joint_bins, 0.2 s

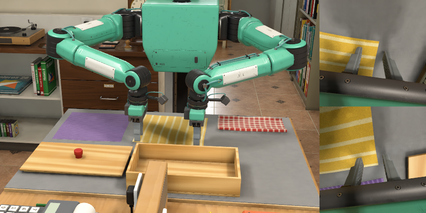R joints 90 28 -100 93 -91 80 -24, 612 -102 39, 0 0 -100, 100 -2 0, 39. L joints 87 28 -97 91 88 -82 -29, 619 103 37, -1 0 -100, 100 -3 -1, 41. Torso joints 537. Base. Camera 2014 151 711, -92 -12 -37, -12 99 0

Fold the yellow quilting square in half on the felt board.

125 128 126 129 125 125 129 61 124 128 127 128 125 130 128 63 128 128 128 128
